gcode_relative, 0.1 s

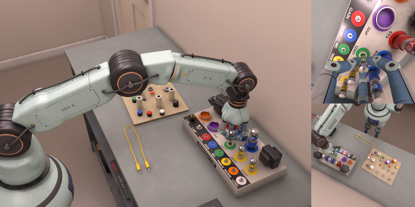R 653 -184 108, 0 0 -100, 100 -6 0, 15, tips 0 -15 146, 14 8 146, -13 7 146. Base. Camera 84 -777 951, 32 68 -66, 89 -46 -4

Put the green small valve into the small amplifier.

G91 G1 X-0.9 Y-0.4 Z-2.9 A-0.3 B-0.6 C0.0 S0.5
M100 (thumb) 0.0 5.5 -4.5
M100 (index) -6.9 -5.1 -7.2
M100 (middle) 7.3 -4.6 -6.8
